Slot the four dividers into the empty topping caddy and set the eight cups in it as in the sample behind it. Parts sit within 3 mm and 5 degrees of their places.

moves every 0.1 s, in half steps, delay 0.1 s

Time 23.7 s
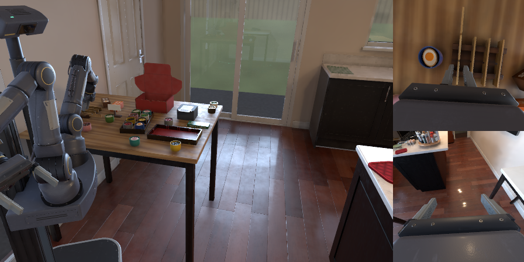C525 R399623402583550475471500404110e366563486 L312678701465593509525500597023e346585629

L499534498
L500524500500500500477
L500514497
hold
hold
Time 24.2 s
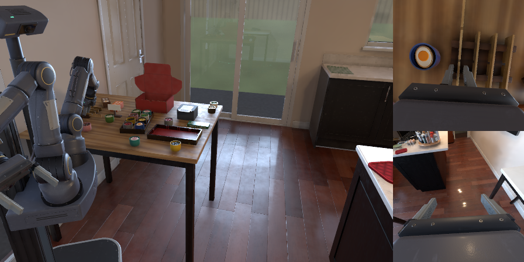C525 R399623402583550475471500404110e366563486 L312686701465593509525500597023e347588632

hold
hold
hold
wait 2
L500472500
L503448500500504500500
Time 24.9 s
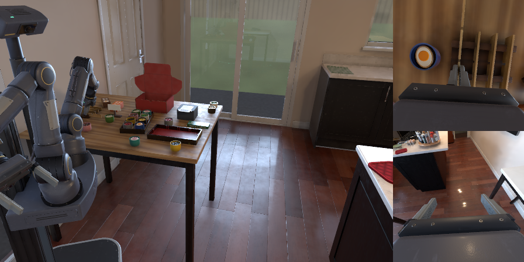C525 R399623402583550475471500404110e366563486 L312686701465593509525500597004e347588632

L512442503500518500500
L523448508500530500500
L530458510500536500500
L535464511500538500500
L541468512500540500500
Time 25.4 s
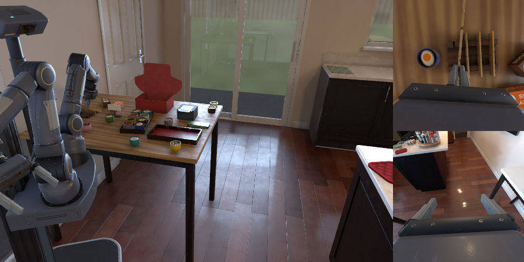C525 R399623402583550475471500404110e366563486 L316673703467593515543500590004e345582626

L547472513501538502500
L553476511500538500500
L560476511502538499500
L563476508502538499500
L568478505500538500500
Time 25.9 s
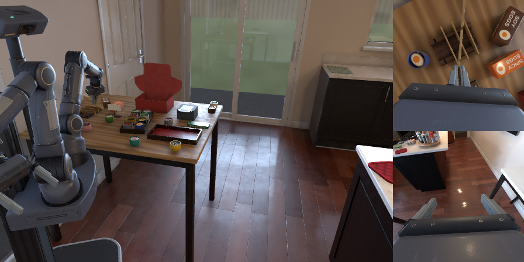C525 R399623402583550475471500404110e366563486 L329666707475593526573500569004e344578620

L573480501500538500500
L576484499500538500500
L579486496500540500500
L582486494500540500500
L586488489502538499500
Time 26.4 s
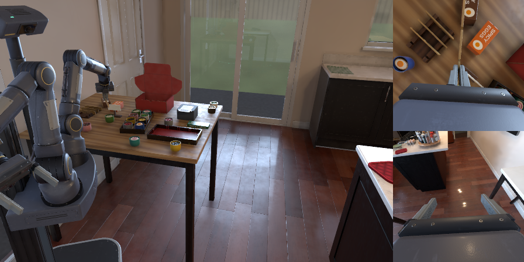C525 R399623402583550475471500404110e366563486 L349661708486593534592500539004e344576617

L587492483502536499500
L589494479500538500500
L593494474500540500500
L591496468500538500500
L591498465502538499500
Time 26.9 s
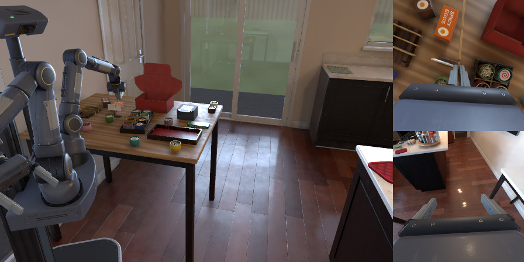C525 R399623402583550475471500404110e366563486 L371659704497593537600500507004e346574615

L595500460502538499500
L592502457500538500500
L593504451500540500500
L589504449500538500500
L589504445499538498500
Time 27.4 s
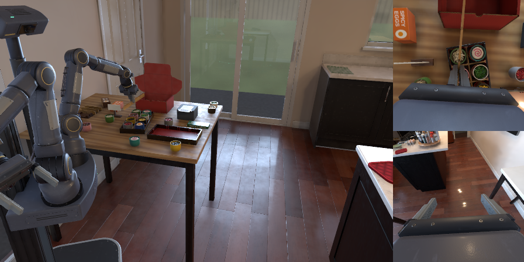C525 R399623402583550475471500404110e366563486 L396660694511593536596500471004e348574615

L591506441499538498500
L588510438502538499500
L586510434502540499500e514508509
L583510431500540500500
L577512433500538500500
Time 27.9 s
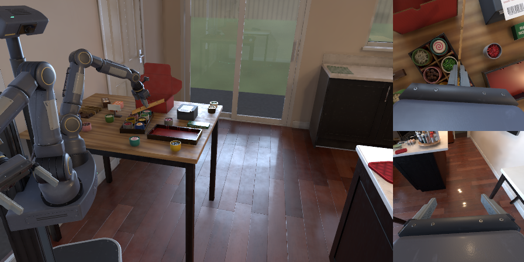C525 R399623402583550475471500404110e366564486 L421662679523593530579500439004e353576616

L577512429499538498500
L571514431499538498500
L568514430502538499500
L565514430502538499500
L561514431499538498500
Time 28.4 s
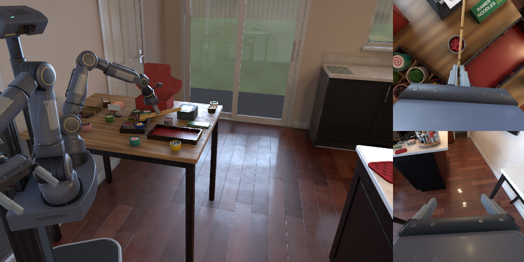C525 R399623402583550475471500404110e366564486 L443666659533593519549500413004e360579618

L557516436499538498500
L549518442500538500500
L543516444500540500500
L536516448499540498500
L530516456499538498500
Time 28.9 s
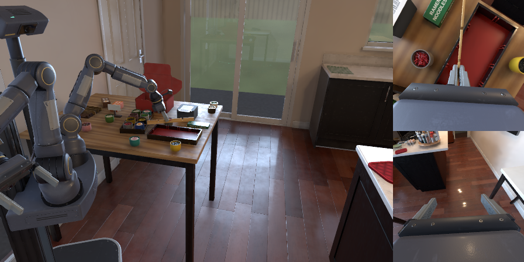C525 R399623402583550475471500404110e366564486 L457671644537593507519500402004e368583621

L524518462500538500500
L519514471502534499500
L511512482500528497500
L503510490499522498500
L499506496500512500500
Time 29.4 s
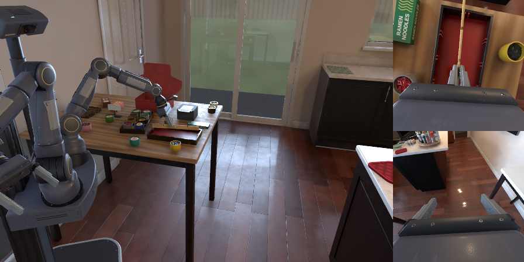C525 R399623402583550475471500404110e366564486 L465676634538592493482500402004e372589626

hold
hold
L497496500500500500500
hold
L497498500
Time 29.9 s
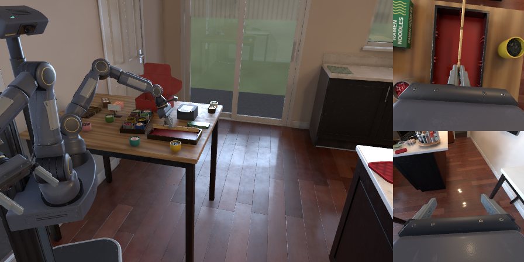C525 R399623402583550475471500404110e366564486 L465677633538592491476500403004e373591627

L497506500
L497512500
L497514500
L497510500
L496508501
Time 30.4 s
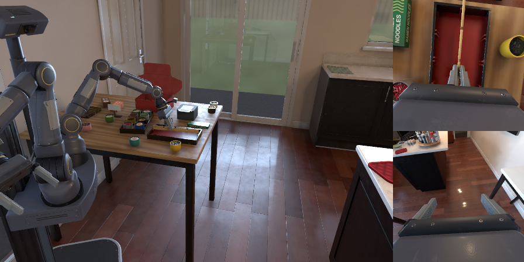C525 R399623402583550475471500404110e366564486 L465679633538592491476500403004e373591627

L494506502
L496506501501500502500
L497508500502500503500
L497514500501500504500
L499518498501500504500
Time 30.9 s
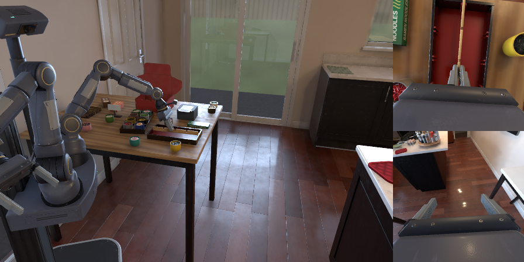C525 R399623402583550475471500404110e366564486 L465681633536593491476500403004e374592628

L499518498
L499516498
hold
L497502500
hold
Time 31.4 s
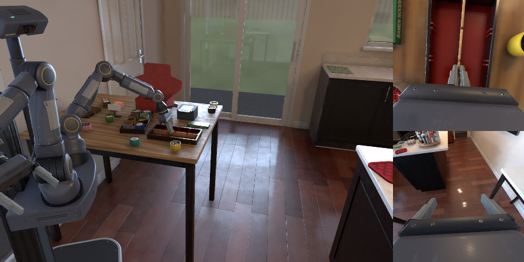C525 R399623402583550475471500404110e366564486 L465686633535593492476500403004e376594628

hold
L497500500500500500513
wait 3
L499500498
hold
L499484498
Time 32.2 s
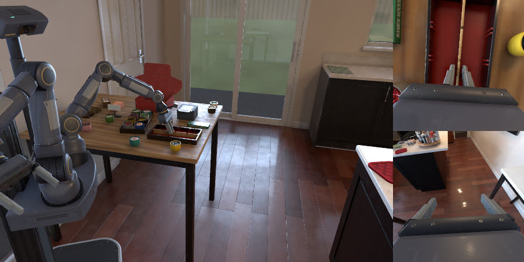C525 R399623402583550475471500404110e366564486 L465686633534593492476500403017e376594628

L497460500
L495450504500490500506
L493464510500474500500e486480488
L489478518500464500500
L485484526500462500500
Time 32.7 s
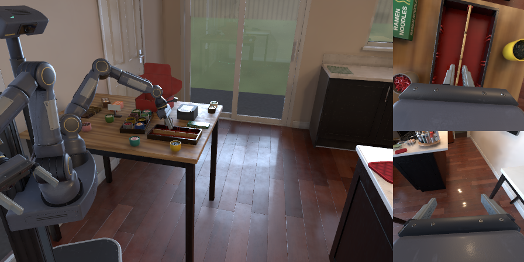C525 R399623402583550475471500404110e366564486 L464678635535594496489500401017e373590626

L479484533500462500500
L473484537502462499500
L468486541502462499500
L464484546500462500500
L460484550500462500500
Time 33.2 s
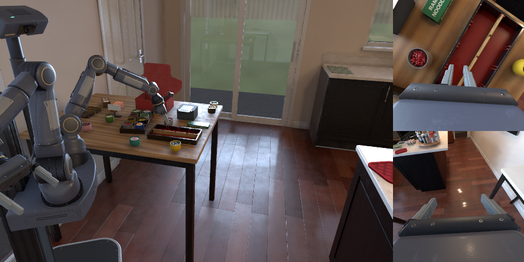C525 R399623402583550475471500404110e366564486 L458674644535593508521500402023e370584621

L455486553500462500500
L450486554500462500500
L444486559500462500500
L441484558502462499500
L435486557500462500500
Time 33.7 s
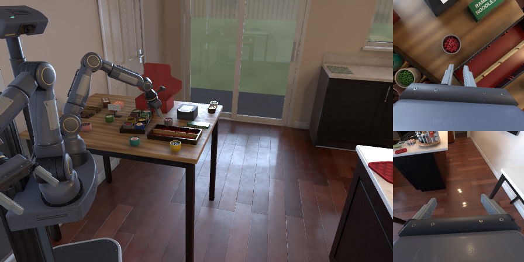C525 R399623402583550475471500404110e366564486 L446671658530593519554500416023e364580619

L433486557500462500500
L429486559500462500500
L424486559500462500500
L421486558501460502500
L419488555501460502500
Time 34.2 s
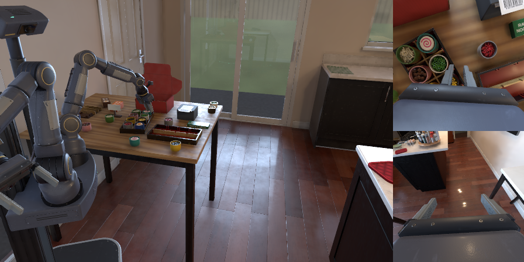C525 R399623402583550475471500404110e366564486 L427667674522593529580500441023e358577617

L414488556502462499500
L410490554502462499500
L408490550500462500500
L410490546500462500500
L406490547501460502500
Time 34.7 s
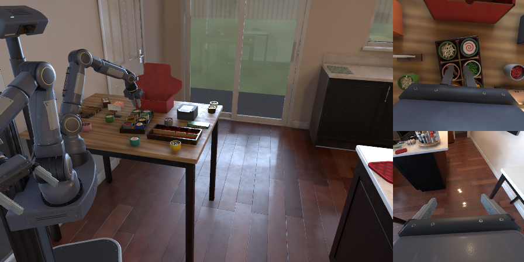C525 R399623402583550475471500404110e366564486 L402665690509593535597500476023e352575615

L405492543501460502500
L402494540500462500500
L404494536500462500500
L405494533500462500500
L405496530501462502500
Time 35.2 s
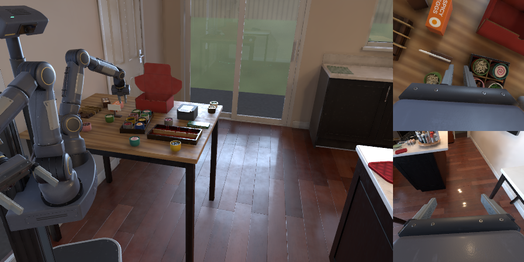C525 R399623402583550475471500404110e366564486 L376663701495593536599500513023e349575615

L404498528501462502500
L406500524500462500500
L405502520500460500500
L410504519501462502500
L416506514501462502500
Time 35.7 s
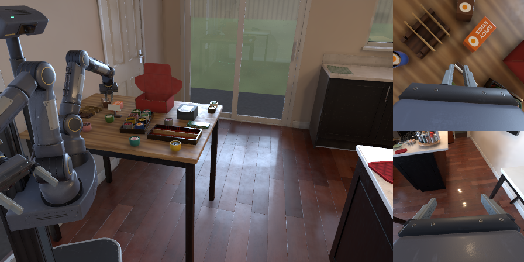C525 R399623402583550475471500404110e366564486 L350663708482593532588500548023e348576618

L419506512500462500500e493512520
L423508510500462500500
L426512507500462500500
L432516505501462502500
L440516502501462502500
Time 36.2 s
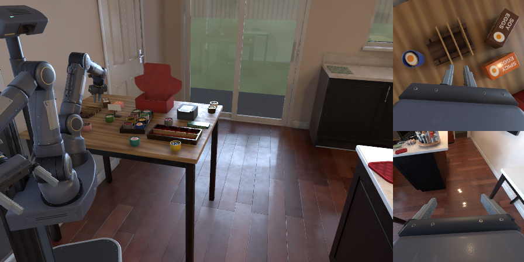C525 R399623402583550475471500404110e366563486 L331666711473593525568500573023e347580624

L446518500500462500500
L456522500502464499500
L462526498501462502500
L472530499501466502500
L482532499500472500500
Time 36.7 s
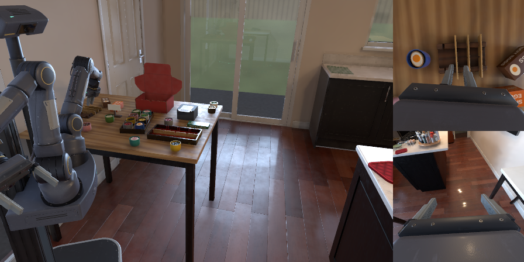C525 R399623402583550475471500404110e366563486 L316673711465593513535500594023e348587632

L489524498500484500500
L496512498
hold
L500498497500500500500
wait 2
L500514497
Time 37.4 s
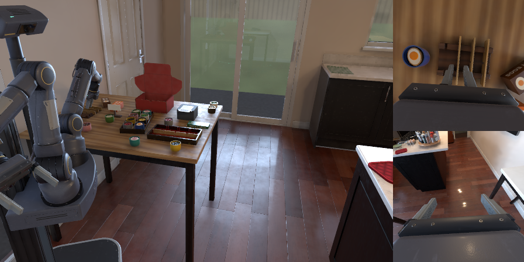C525 R399623402583550475471500404110e366563486 L314677711464593509525500597023e349591636

L502530496
L500534497
L500528497503500500477
L499518498
L500506497500500500500
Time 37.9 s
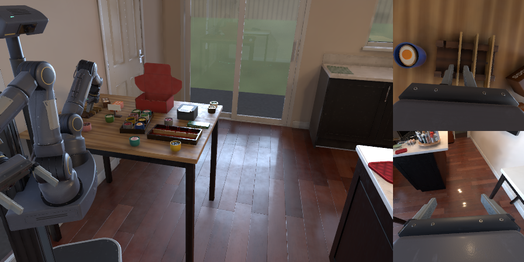C525 R399623402583550475471500404110e366563486 L314684711464593510525500597023e350594637

L500500497
hold
hold
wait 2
L500472497
L503444498500502500500
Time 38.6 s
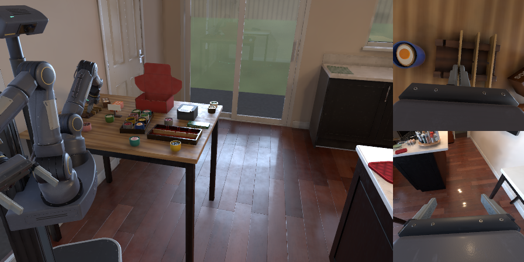C525 R399623402583550475471500404110e366563486 L314685711464593510525500597004e350594638

L522424496500508500500
L544420492500514500500
L568432487501524502500
L581448482501534502500
L597460476501538502500
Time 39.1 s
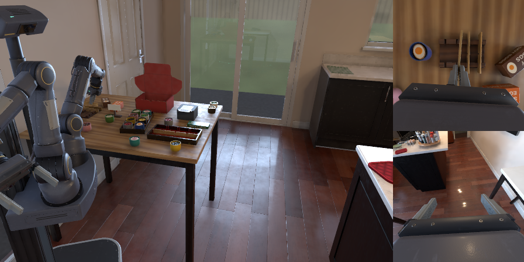C525 R399623402583550475471500404110e366563486 L323668710465593514535500594004e351585629

L600472471500534500500
L602480467500532500500
L603484464500530500500
L604488459501528502500
L600492457501526502500
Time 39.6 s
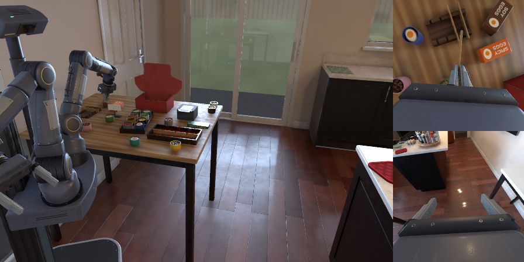C525 R399623402583550475471500404110e366563486 L348661703470592524561499579004e352576617

L603496454500528500500
L600498451500526500500
L596502449500524500500
L597504446500524500500
L596504442500524500500
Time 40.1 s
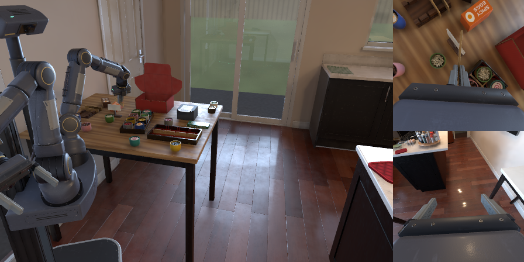C525 R399623402583550475471500404110e366563486 L378660690476592533580500559004e353573612

L595506440500524500500e512500493
L591508438500524500500
L588508438500524500500
L590510434500526500500
L589512432500526500500
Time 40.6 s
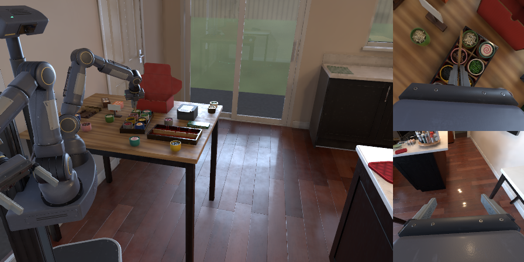C525 R399623402583550475471500404110e366563486 L401662676483591537591500542004e358573609

L586512432502526499500
L583514431502524499500
L579516429500526500500
L581518425500528500500
L577518426502530499500
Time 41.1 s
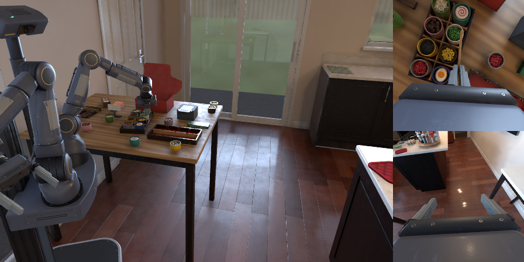C525 R399623402583550475471500404110e366563486 L425665658492591541598500519004e368574607

L576520424502532499500
L567524429500536500500
L559528435502536499500
L542530446502528499500
L527528463500520500500
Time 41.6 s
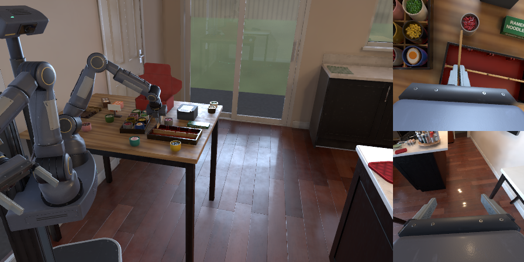C525 R399623402583550475471500404110e366563486 L447673637506590542599500485004e378577603

L513516483500510500500
hold
L497500500
hold
hold
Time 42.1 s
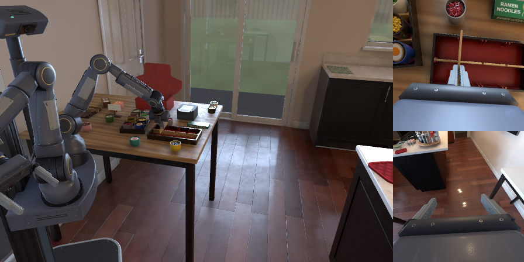C525 R399623402583550475471500404110e366563486 L451677632510590542597500476004e382579601

L496506501
L496512501
L496514501
L497512500
L498508497e500504507
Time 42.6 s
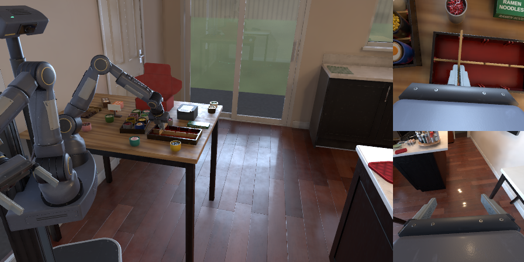C525 R399623402583550475471500404110e366563486 L451679632510590542597500477004e383579601

L496506495
L496506498497500500500
L497508500494502502500
L498512501492502503500
L497518502492500503500
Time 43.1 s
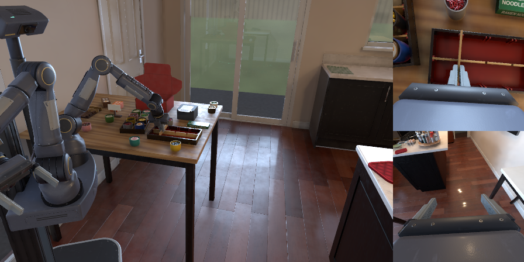C525 R399623402583550475471500404110e366564486 L451681632510591540597500476004e383580603

L497520502
L498518501
hold
hold
hold
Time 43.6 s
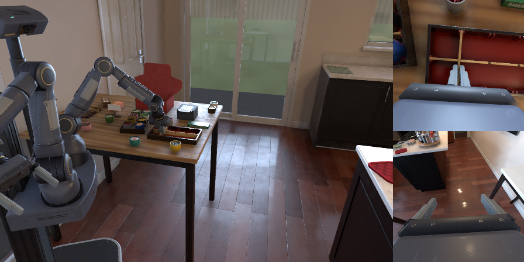C525 R399623402583550475471500404110e366563486 L451685632509593537597500476004e385582605

L497502500499500498513
hold
hold
hold
hold
hold
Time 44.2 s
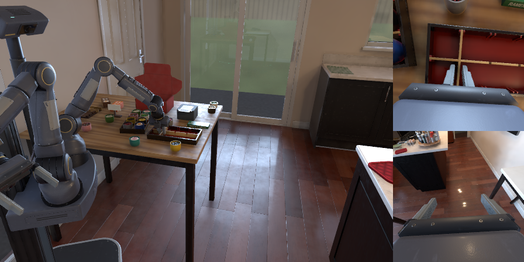C525 R399623402583550475471500404110e366564486 L451686632509593536597500476017e385582605

L498486501
L498462501
L494450505500492500506
L482454513500478500500
L467462527500466500500
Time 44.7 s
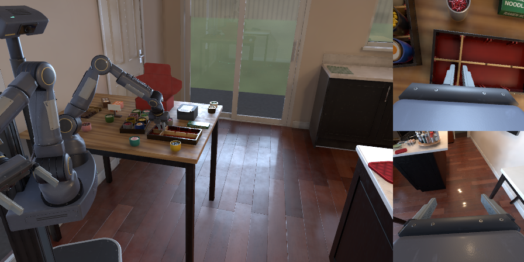C525 R399623402583550475471500404110e366564487 L450678633508593537598500481017e382580604

L451468541500464500500
L436470555500464500500
L423474561501466502500
L417476566501466502500
L419480565500470500500
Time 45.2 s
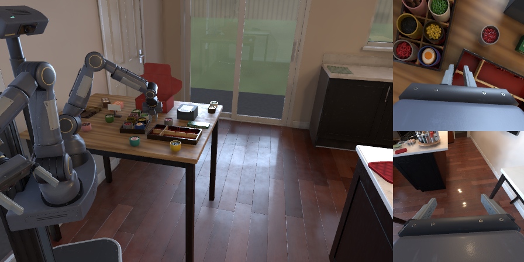C525 R399623402583550475471500404110e366564486 L434671646495593537599500513023e373576605

L417484563500474500500
L416484564500474500500
L413484564500474500500
L415488563500476500500
L412490562501478502500
